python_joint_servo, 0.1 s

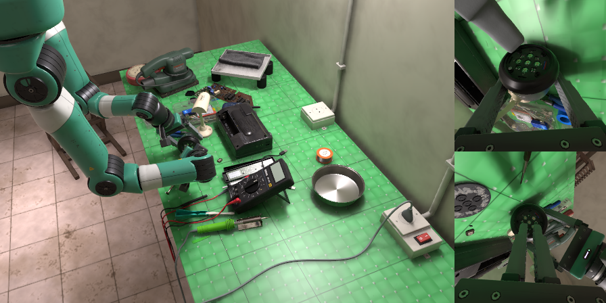R joints 11 5 87 -121 99 133, 304 -48 64, 4 85 -52, -69 40 60, 9. L joints -45 4 102 153 92 -61, 323 33 35, 48 16 -86, -87 24 -43, 69. Torso joints 255. Base. Camera 138 -986 923, 22 70 -68, 94 -34 -5
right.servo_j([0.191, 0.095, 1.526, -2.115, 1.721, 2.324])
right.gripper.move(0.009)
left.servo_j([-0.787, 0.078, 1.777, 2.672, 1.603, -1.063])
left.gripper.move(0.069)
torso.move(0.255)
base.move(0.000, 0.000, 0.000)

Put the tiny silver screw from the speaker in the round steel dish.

right.servo_j([0.111, 0.145, 1.470, -2.133, 1.683, 2.395])
left.servo_j([-0.787, 0.078, 1.766, 2.676, 1.597, -1.060])
left.gripper.move(0.060)
